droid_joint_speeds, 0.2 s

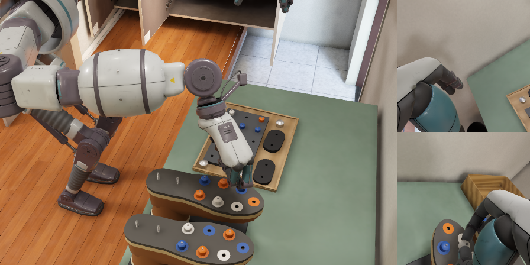R joints -18 113 60 89 69 -79 71, 805 -608 212, 0 1 -100, 65 -76 -1, 3, tips 24 41 133, 27 72 135, 8 56 78. L joints 142 27 -75 101 71 -97 70, 760 -24 346, 0 0 -100, -100 0 0, 119, tips 22 14 152, 30 -130 154, 6 -130 154. Torso joints 271. Base. Camera 921 -1332 1052, -19 70 -69, 97 26 0

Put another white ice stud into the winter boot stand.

[-0.15, -0.08, 0.11, -0.48, 0.02, 0.22, -0.49, 1.00, 0.000, 0.000, 0.000, 0.000, 0.000, 0.000, 0.000, 0.000, 0.000, -0.01, 0.00, 0.00, 0.00, 0.00, 0.00, 0.00, 0.00, 0.000, 0.000, 0.000, 0.000, 0.000, 0.000, 0.000, 0.000, 0.000, 0.003, 0.000, 0.000, 0.00]
